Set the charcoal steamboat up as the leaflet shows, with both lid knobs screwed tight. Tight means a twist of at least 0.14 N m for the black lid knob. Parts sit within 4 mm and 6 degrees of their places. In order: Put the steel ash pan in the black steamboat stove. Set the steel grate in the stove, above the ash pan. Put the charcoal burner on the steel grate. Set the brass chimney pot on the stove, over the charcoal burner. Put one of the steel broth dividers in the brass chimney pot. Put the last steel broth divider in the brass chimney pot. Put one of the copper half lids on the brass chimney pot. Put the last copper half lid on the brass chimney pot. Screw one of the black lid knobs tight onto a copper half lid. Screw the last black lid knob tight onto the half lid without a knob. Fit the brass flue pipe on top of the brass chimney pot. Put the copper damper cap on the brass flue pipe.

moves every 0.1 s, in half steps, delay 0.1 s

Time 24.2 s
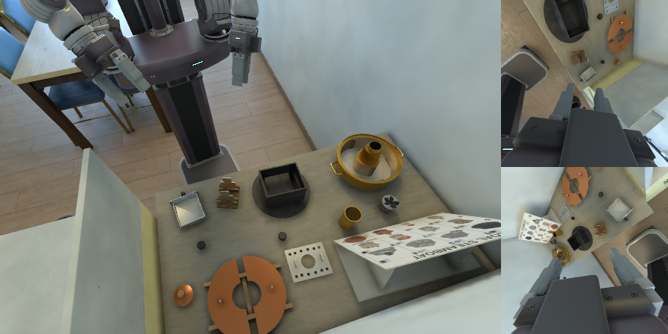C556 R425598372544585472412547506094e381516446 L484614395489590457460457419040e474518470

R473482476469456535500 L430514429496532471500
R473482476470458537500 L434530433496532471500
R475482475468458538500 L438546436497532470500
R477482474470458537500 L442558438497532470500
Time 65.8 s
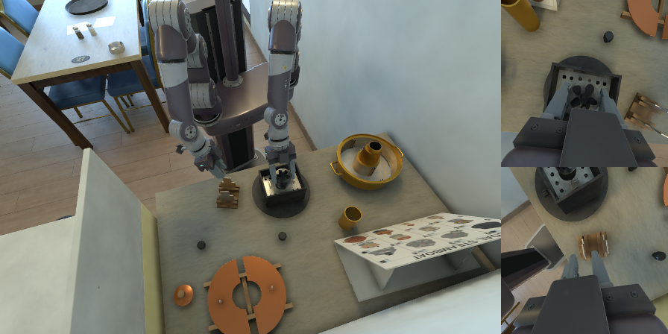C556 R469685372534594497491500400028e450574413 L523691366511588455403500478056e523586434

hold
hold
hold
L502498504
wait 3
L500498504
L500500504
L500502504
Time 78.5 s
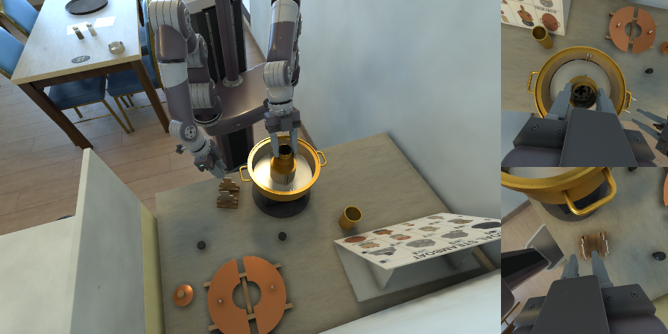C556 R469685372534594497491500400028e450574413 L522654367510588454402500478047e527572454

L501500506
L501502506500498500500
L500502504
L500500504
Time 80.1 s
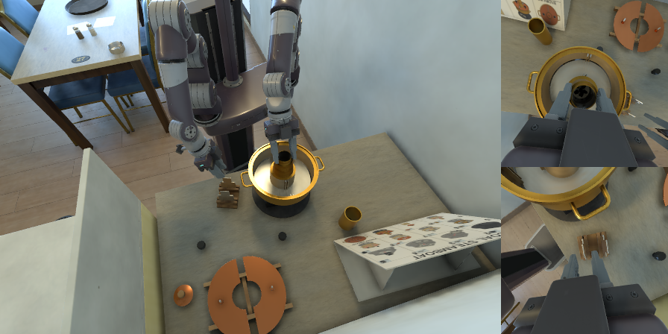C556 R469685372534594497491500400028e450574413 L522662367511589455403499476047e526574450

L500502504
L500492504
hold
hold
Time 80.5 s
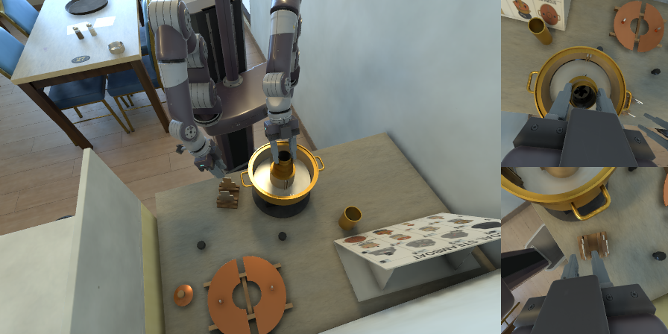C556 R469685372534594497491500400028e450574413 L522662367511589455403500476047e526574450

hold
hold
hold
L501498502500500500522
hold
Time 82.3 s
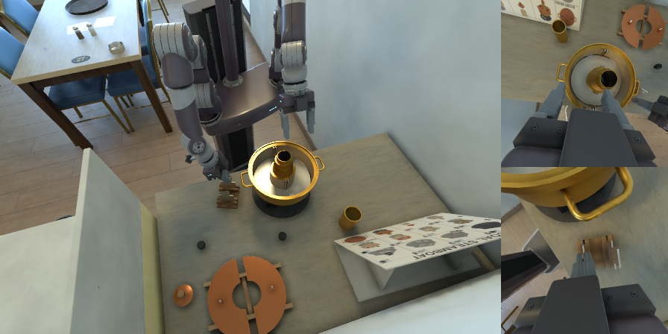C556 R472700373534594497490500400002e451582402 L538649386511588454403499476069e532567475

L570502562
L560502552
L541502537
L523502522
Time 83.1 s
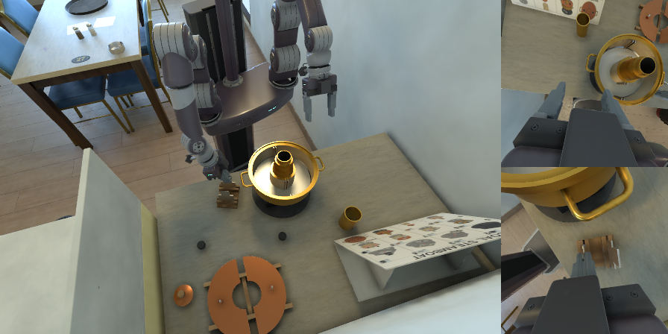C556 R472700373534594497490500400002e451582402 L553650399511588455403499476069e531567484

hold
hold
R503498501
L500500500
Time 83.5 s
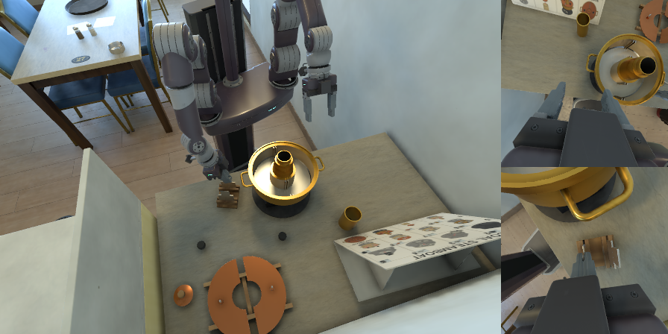C556 R473700373534594497490500400002e451582402 L553650399511588455403499476069e531567484

hold
hold
hold
R501486502
R499470503
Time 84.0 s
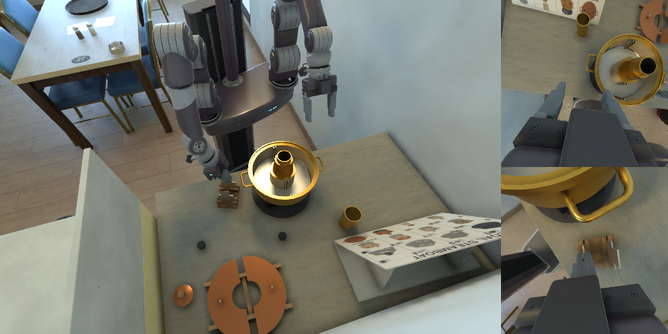C556 R473698373534594497490500400002e452581403 L553650399511588455403499476069e531567484

R498450501500502500500
R495432496500508500500
R493416488500522500500
R493404479500534500500
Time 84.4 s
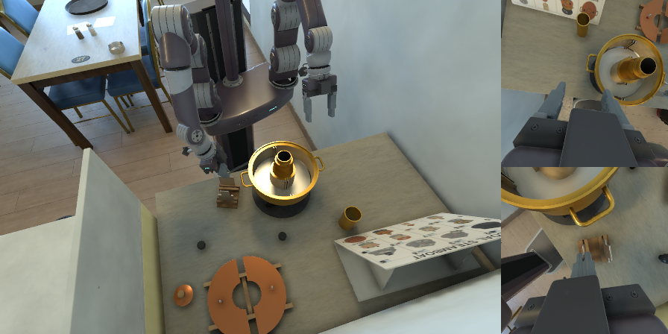C556 R472682371533594492478500402002e451573414 L553650399511588455403499476069e531567484

R500398470500538500500
R510400463500540500500
R526408456500542500500
R542416452499542498500
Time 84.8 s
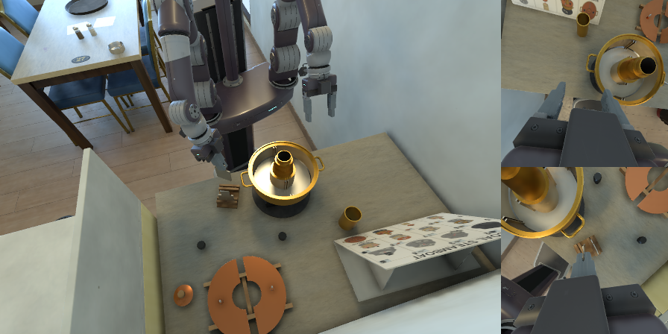C556 R475661362529594483450499414002e451568427 L553650399511588455403499476069e531567484

R560428452499542498500
R573442454499540498500
R585454459499540498500
R593464466499538498500
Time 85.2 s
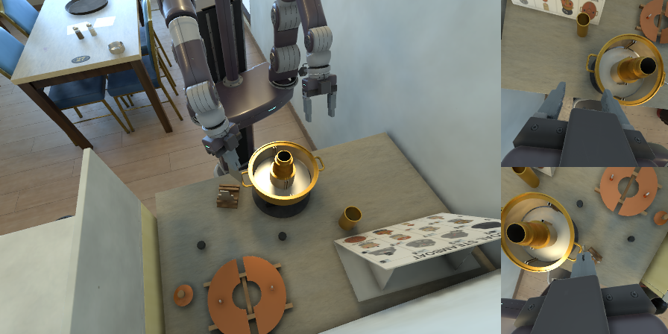C556 R491650352521594475426499433002e454568426 L553650399511588455403500476069e531567484

R599472474498538496500
R601480482498536496500
R601488489501536497500
R596498493501534497500
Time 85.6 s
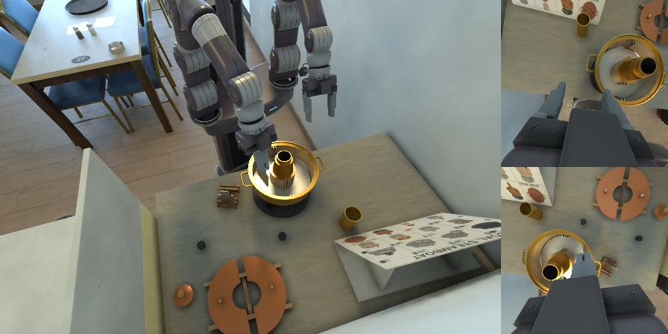C556 R510646349515594470412499453002e463570418 L553650399511588455403500476069e531567484

R581512499498532496500
R565528506498528496500
R540540510499524498500
R520546512500518500500
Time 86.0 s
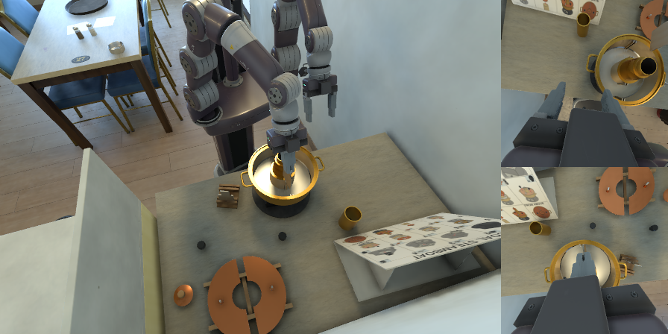C556 R525653349508594467403499475002e473574413 L554650399511588455403499476069e531567484

R507542510502510499500
R500530504
R496514502
hold
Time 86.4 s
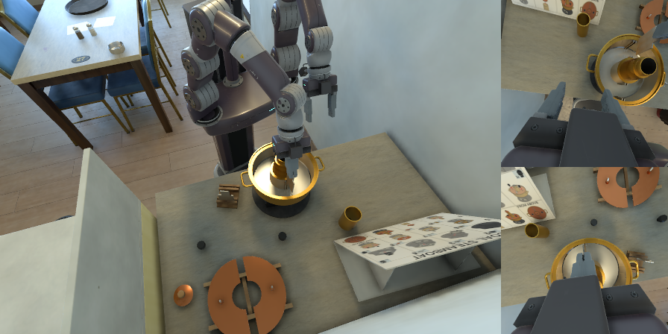C556 R526659350507594467402500478002e476575411 L554650399511588455403499476069e531567484

hold
R499498503
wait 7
R499500503
R500502504497502499500
R500506504
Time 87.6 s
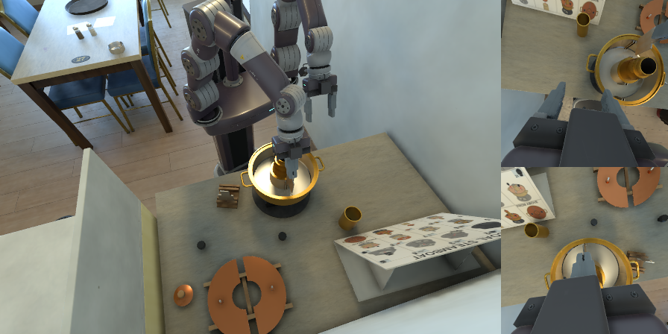C556 R526659350507594466402500478002e476575411 L554650399511588455403499476069e531567484

R499508503
R499508503
R498508501
R498508501
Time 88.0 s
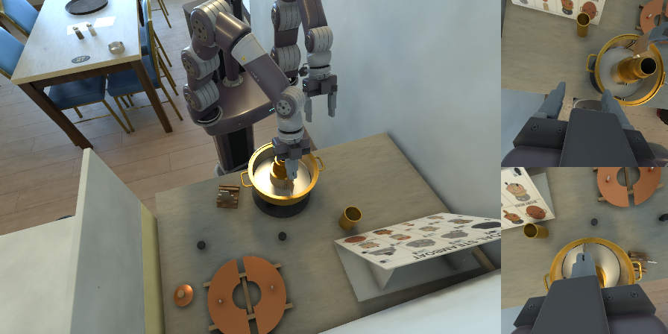C556 R526662351507594466402500479002e476576411 L554650399511588455403499476069e531567484

R498508501
R499508503
R499508503
R499510503
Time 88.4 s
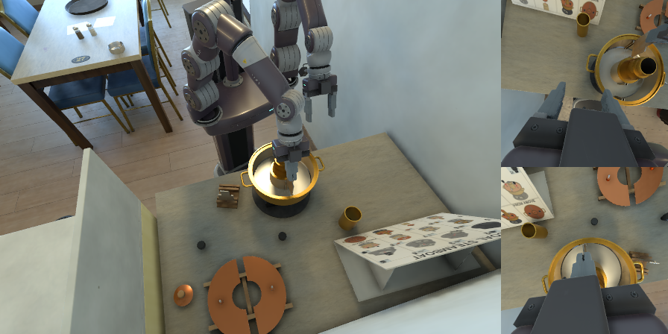C556 R526664351507594466402500479002e477576410 L554650399511588455403499476069e531567484

R498510501
R498508501
R498508501
R499508503
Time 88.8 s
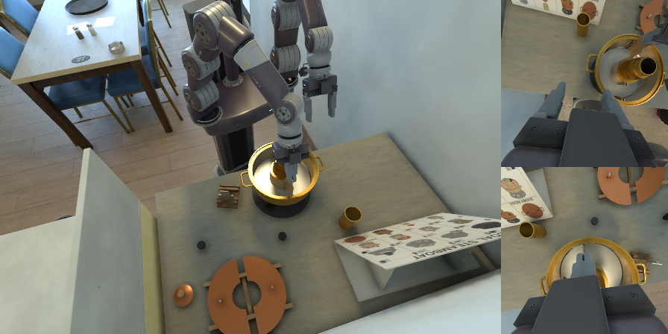C556 R526666350507594466402500479002e478577409 L554650399511588455403499476069e531567484

R499508503
R499508503
R498508501
R498510501
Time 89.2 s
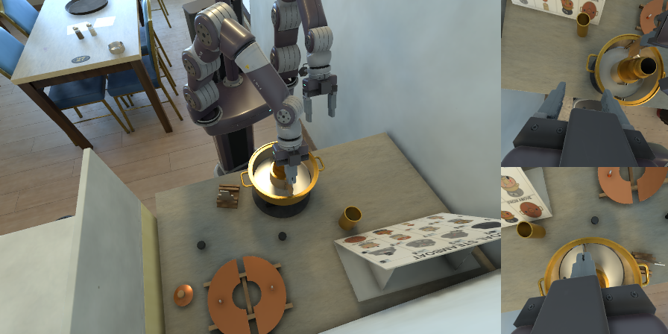C556 R526669351507594466402500479002e479578409 L554650399511588455403499476069e531567484

R498510501
R499508503
R499508503
R499510503
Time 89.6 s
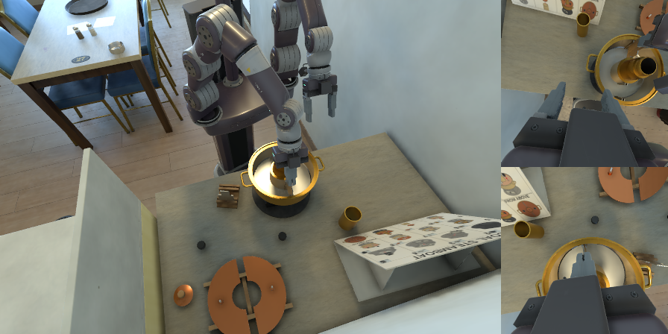C556 R526671351507594466402500479002e480578408 L554650399511588455403499476069e531567484

R498510501
R498508501
R498508501
R499508503
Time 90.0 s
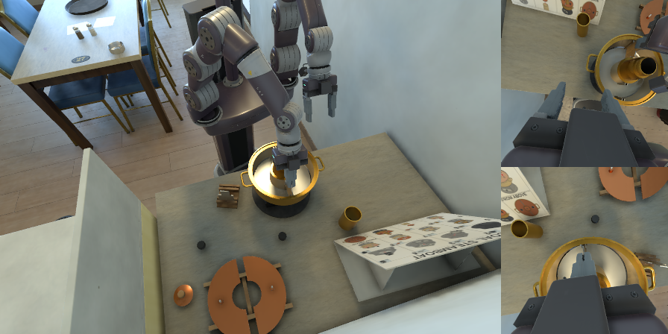C556 R526674350507594466402500479002e481579407 L554650399511588455403499476069e531567484

R499508503
R498508501
R498508501
R499508503
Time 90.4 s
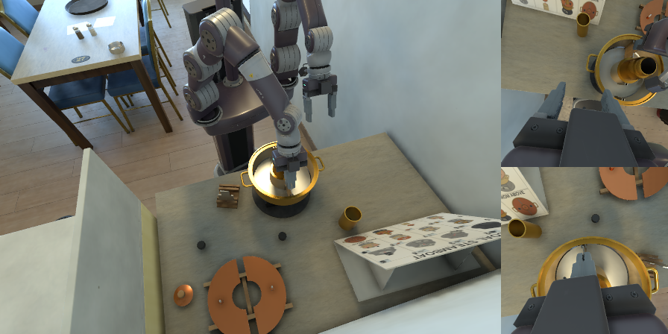C556 R526676350507594466402500479002e481580406 L554650399511588455403499476069e531567484

R499506503
R498506501
R498508501
R498498501
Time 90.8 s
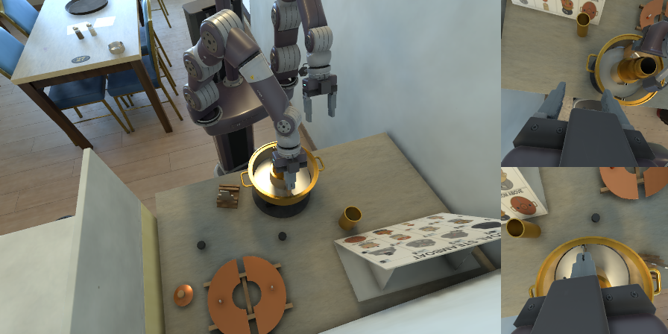C556 R526677351507594466402500479002e482580406 L553650399511588455403499476069e531567484

hold
hold
hold
hold
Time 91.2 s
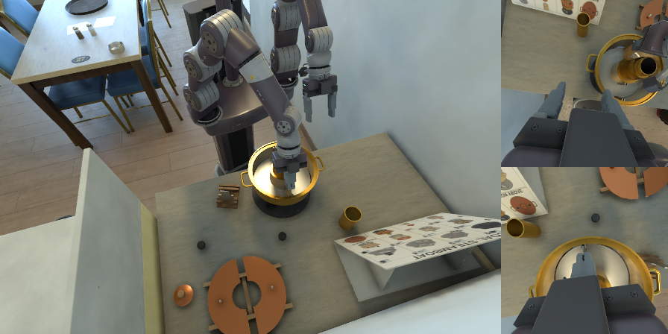C556 R526677351507594466402500479002e482580406 L554650399511588455403499476069e531567484

hold
R498498501500500500520
hold
hold
hold
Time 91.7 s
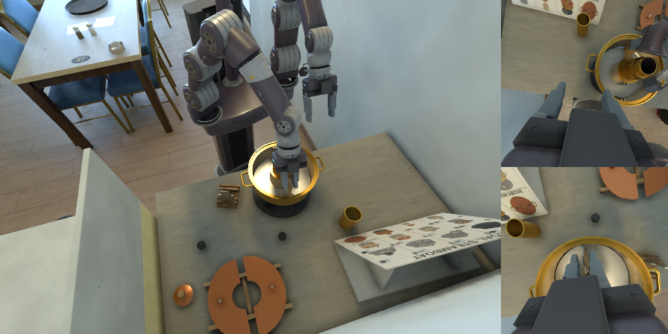C556 R526677350507594466402500479022e482580406 L554650399511588455403499476069e531567484

R499494503
R497482504
R497468506500498500500
R495450507500494500500
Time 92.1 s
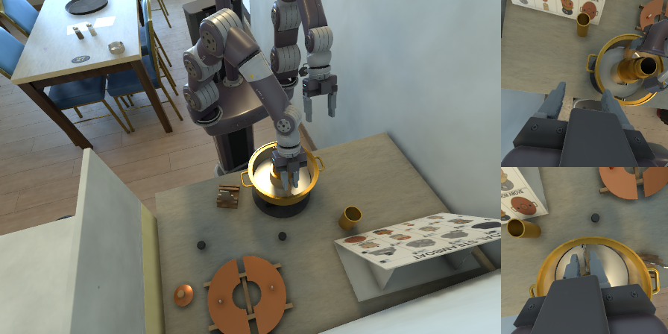C556 R526675351507594466402500478022e480579408 L554650399511588455403499476069e531567484

R484442509500486500500
R465450507500476500500
R445468507500466500506
R422488508501456502500
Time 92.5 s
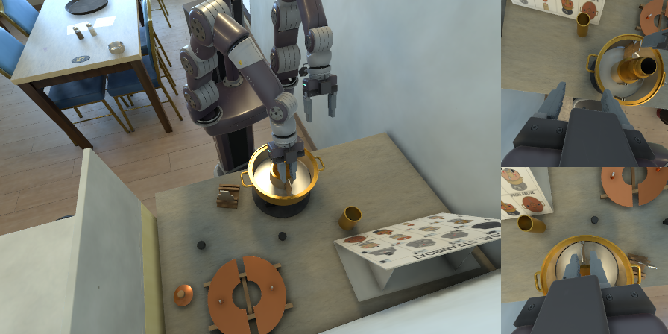C556 R519664352514594468408500461028e470573413 L554650399511588455403499476069e531567484

R409508508501448502500
R405526510501444502500
R404536511501442502500
R406542512501444502500
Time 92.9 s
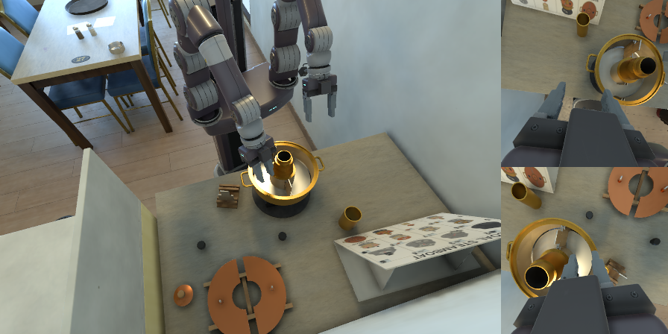C556 R501667354524594475427500432028e460571416 L553650399511588455403499476069e531567484

R406546512499444503500
R406548512499444503500
R407548514501444502500
R416544513501448502500
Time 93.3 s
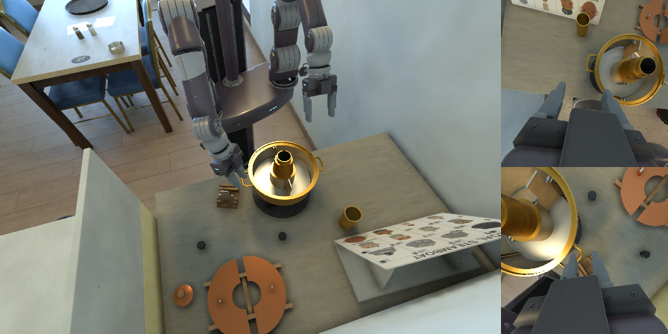C556 R479678357533594489466500406028e454574410 L553650399511588455403499476069e531567484

R430540513501456502500
R453528509499470503500
R473516508499484503500
hold
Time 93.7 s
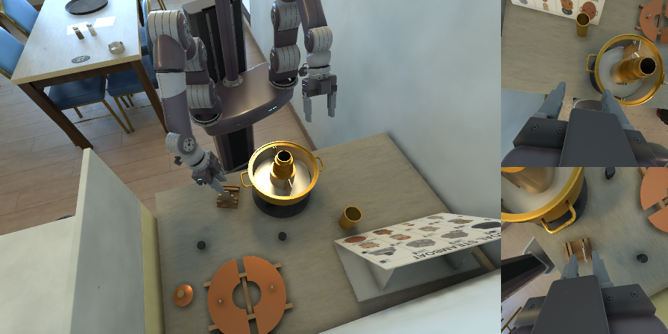C556 R468684358535594496489500401028e449577404 L553650399511588455403499476069e531567484

R497502504501498502500
R501500502
hold
R501504502
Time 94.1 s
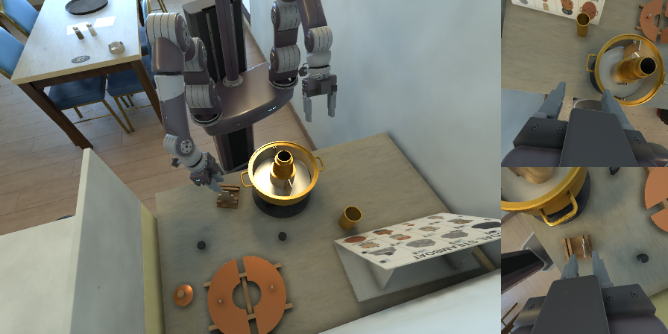C556 R468685358534594497490500400028e449577404 L553650399511588455403499476069e531567484

R505514502
R511532503
R517552502
R517560502
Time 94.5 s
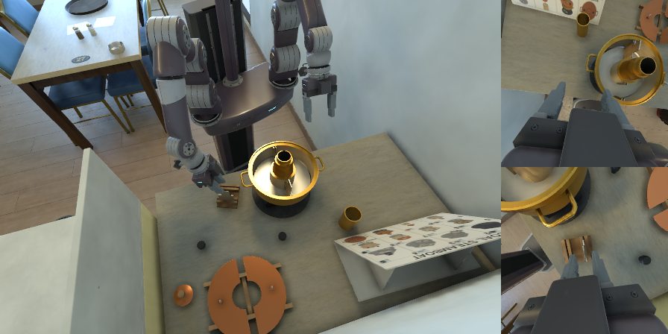C556 R470692359534594497490501400028e450581399 L553650399511588455403499476069e531567484

R513550502498500501500
R506530503
R502512504
hold
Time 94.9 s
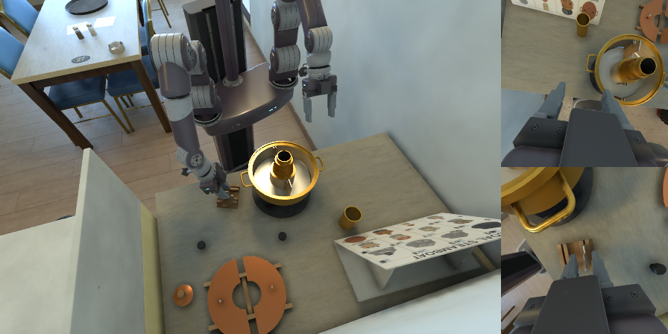C556 R471700359534594497491500400028e451585394 L553650399511588455403499476069e531567484

hold
R500498500500500500472
hold
hold
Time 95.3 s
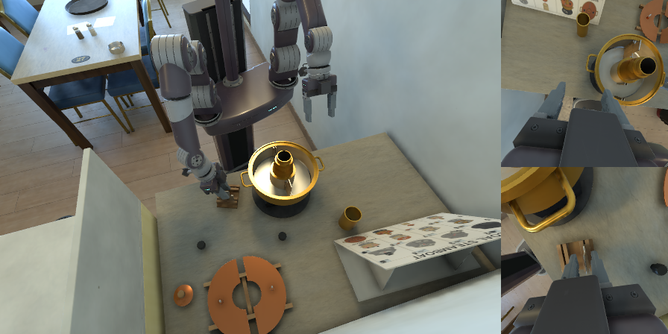C556 R471700359534594497491500400003e451585394 L553650399511588455403499476069e531567484

hold
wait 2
R501484502
R501468502
R500446500500504500500
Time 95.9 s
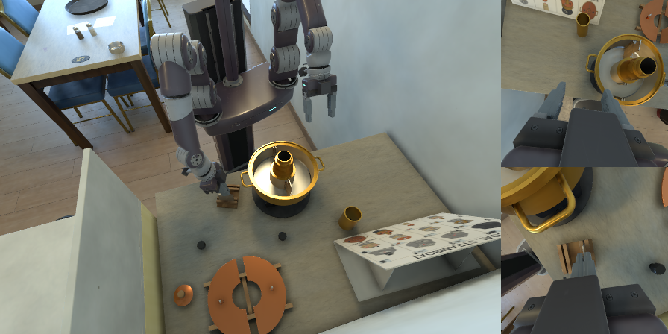C556 R471695359534594497490500401002e451583396 L553650399511588455403499476069e531567484

R500424500500510500500
R504404498500520500500
R509394495500530500500
R520388494502536499500
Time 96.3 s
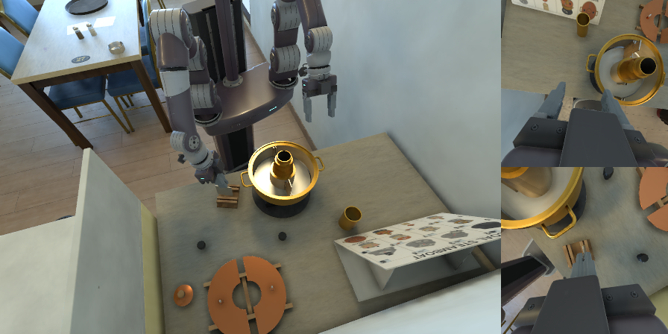C556 R472677358533594491476499403002e451574411 L553650399511588455403499476069e531567484

R528390494502538499500
R541396496500538500500
R555402500499536498500
R567412507499536498500
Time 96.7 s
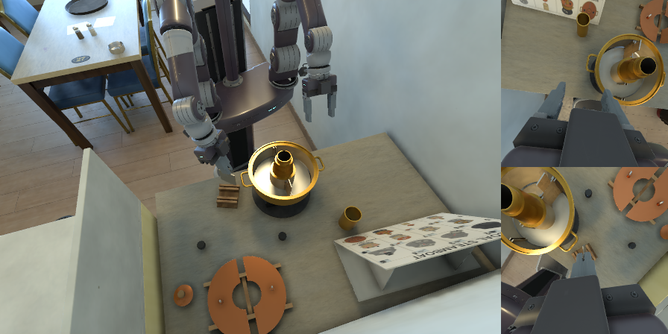C556 R481655357528594483450500414002e452569426 L553650399511588455403499476069e531567484

R578422515501538497500
R587436526501536497500
R591446537499534498500
R590456549498532496500
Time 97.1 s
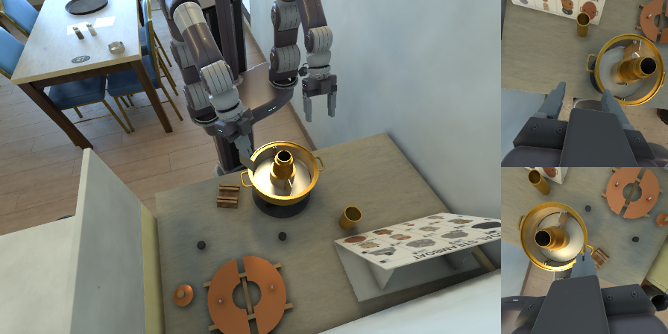C556 R498641362522594475428499431002e452567433 L553650399511588455403500476069e531567484

R588466562500532496500
R577478572503532496500
R566490580503532496500
R546508577501528497500
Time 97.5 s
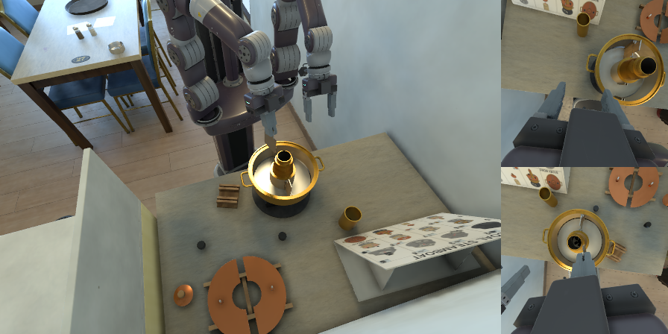C556 R516637379516594469412499453002e451567434 L554650399511588455403499476069e531567484

R527526567502526499500
R512548548502526499500
R505568531502528499500
R499572512502524499500
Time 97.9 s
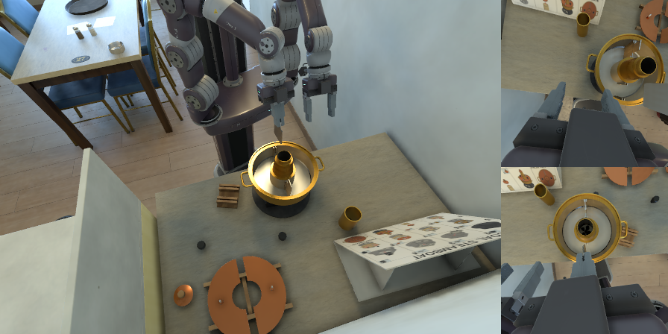C556 R518646388510594467405500470002e454568433 L553650399511588455403499476069e531567484

R497570499502520499500
R499554498e527500488
R498534501e517498493
R496516502e507500496
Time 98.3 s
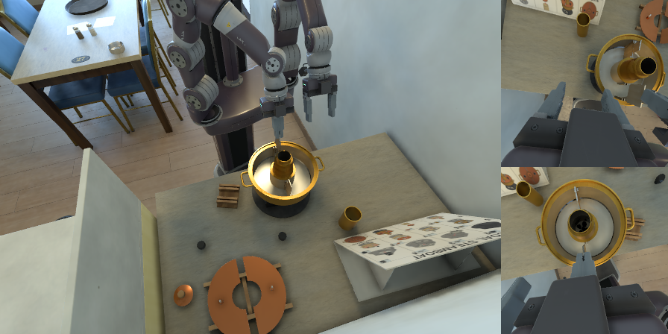C556 R518659387507594467402500479002e460568430 L554650399511588455403499476069e532566483

Re502502499
hold
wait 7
R500500500
R500502500
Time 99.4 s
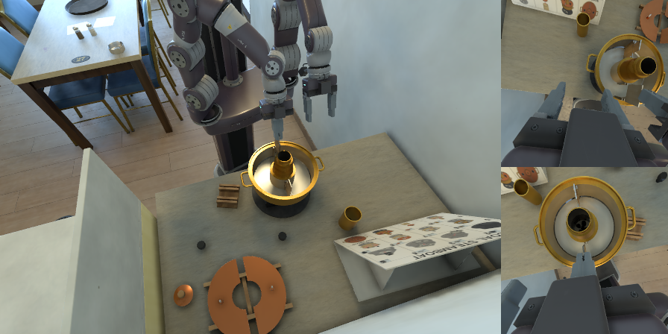C556 R518659387507594467402500479002e460569430 L554650399511588455403499476069e532566483

R499504498498500501500
R499506498
R498508501
R498510501
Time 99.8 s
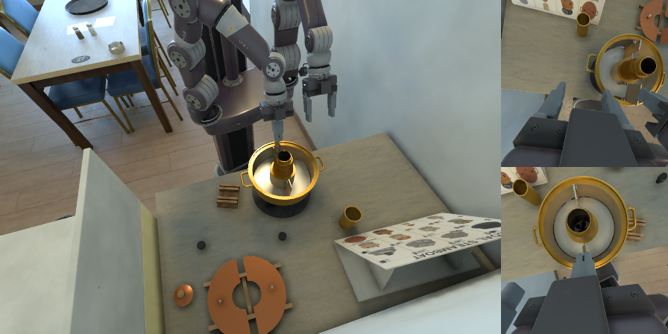C556 R518661387507594466402499479002e461569430 L554650399511588455403499476069e532566483

R498510501
R498508501
R498508501
R500510500
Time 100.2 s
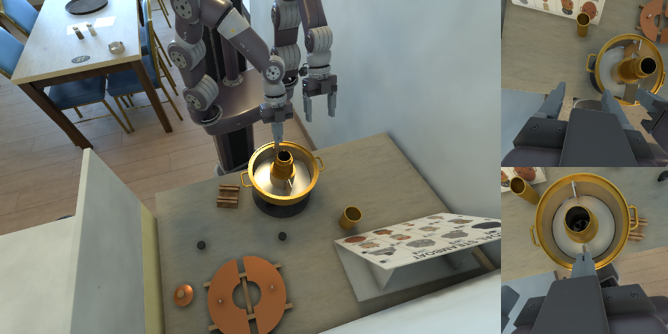C556 R517664387507594466402499479002e462569429 L554650399511588455403499476069e532566483

R500510500
R500508500
R498508501
R498510501
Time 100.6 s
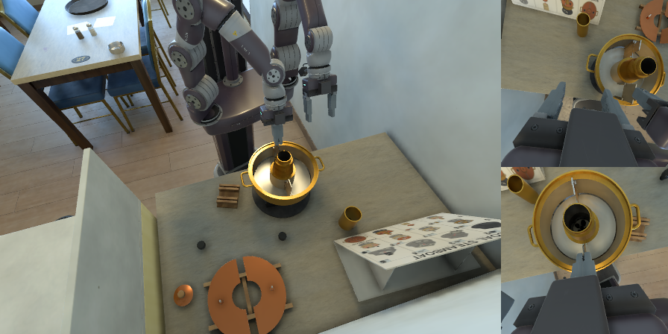C556 R518666387507594466402499479002e464570428 L554650399511588455403499476069e532566483

R498510501
R499508503
R501508502
R500510500
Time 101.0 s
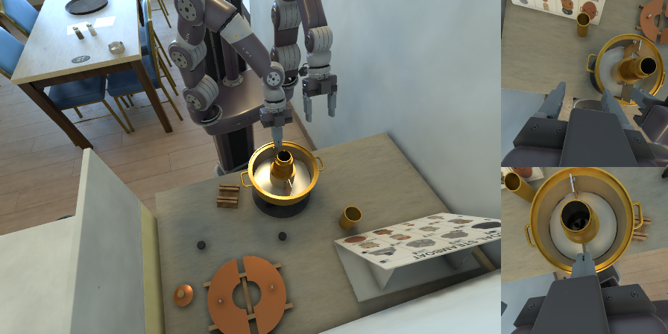C556 R518668387507594466402499479002e465570428 L554650399511588455403499476069e532566483

R498510501
R498508501
R498508501
R498510501
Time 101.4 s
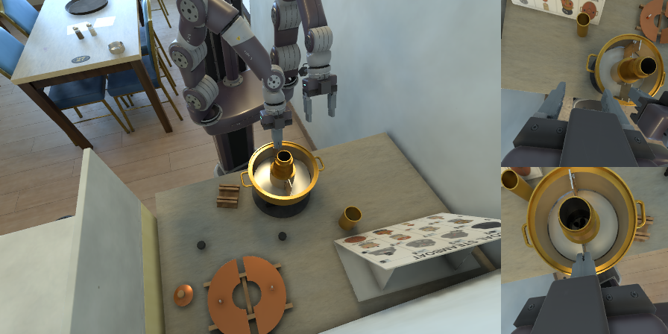C556 R517671387507594466402499479002e467571427 L554650399511588455403499476069e532566483

R500510500
R500508500
R498508501
R499510503
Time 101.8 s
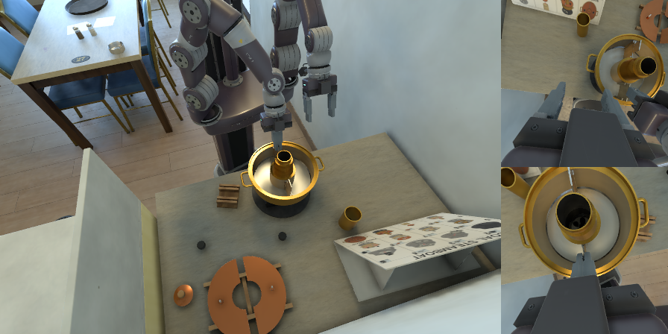C556 R518673387507594466402499479002e468571427 L554650399511588455403499476069e532566483

R499510503
R500508500
R500508500
R498510501
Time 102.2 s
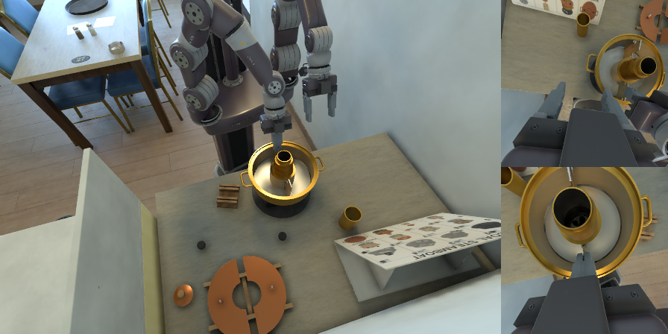C556 R518675387507594466402499479002e470572426 L554650399511588455403499476069e532566483

R498510501
R498508501
R500506500
R500504500
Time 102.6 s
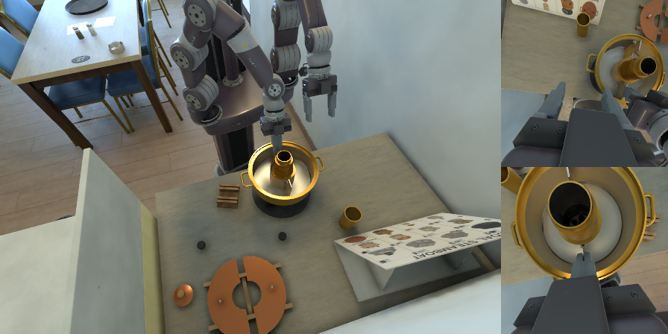C556 R518677387507594466402499479002e471573425 L553650399511588455403499476069e532566483

R498498501
hold
R500498500
hold
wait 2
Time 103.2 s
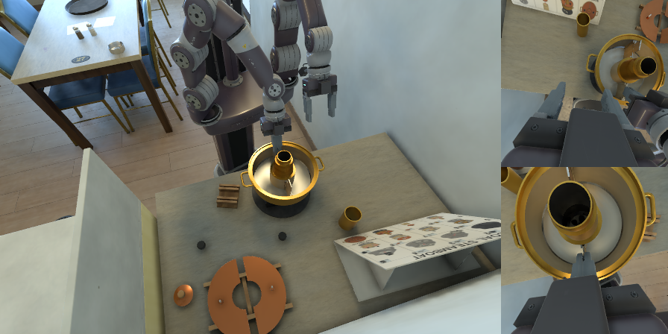C556 R518677387507594466402499479002e471573425 L554650399511588455403499476069e532566483

R498498501500500500519
hold
hold
R501492502 L505498502
